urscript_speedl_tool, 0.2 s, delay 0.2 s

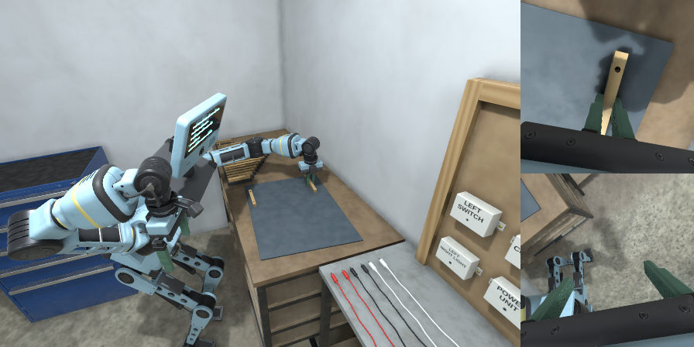R -249 475 482, 0 100 0, -8 0 -100, 110. L 196 737 1147, 0 100 0, 98 0 17, 14. Base. Camera 759, -4 50 87, 100 8 0

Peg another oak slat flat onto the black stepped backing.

speedl(in_tool([0.000, 0.000, 0.000, 0.00, 0.00, 0.00]), a=5) # right
rq_move(0) # right
speedl(in_tool([0.132, -0.075, -0.090, 0.02, -0.01, 0.31]), a=5) # left
rq_move(255) # left
set_base([0.000, 0.000, 0.00])
